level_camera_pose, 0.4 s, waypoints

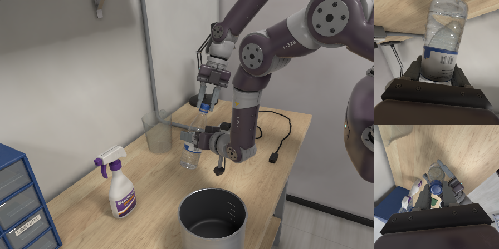R 37 353 795, -30 93 -19, 95 30 -5, 30. L -9 461 790, -58 24 78, -79 -37 -49, 65. Camera 1513, -3 47 88, 100 6 0
R509588449470593481595530495030 L498615448442524578421463451065

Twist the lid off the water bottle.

R510588449470593481588535531024 L498615447442524578420464451060
